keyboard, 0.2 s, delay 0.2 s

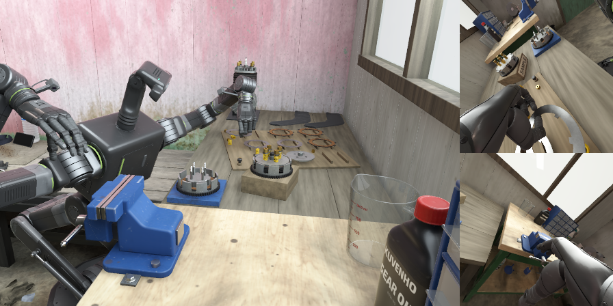R -368 308 821, 30 94 -17, 82 -34 -46, 96, tips 15 -12 123, 21 106 124, 4 106 125, -13 107 122, -28 104 102. L 58 472 1479, 0 100 1, -4 -1 100, 5, tips 19 -31 107, 18 -60 107, 6 -44 67, -10 -42 60, -22 -41 54. Base. Camera 541, 1 34 94, 100 -2 0

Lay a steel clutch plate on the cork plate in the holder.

L> a15 r5 s44 e1 x4
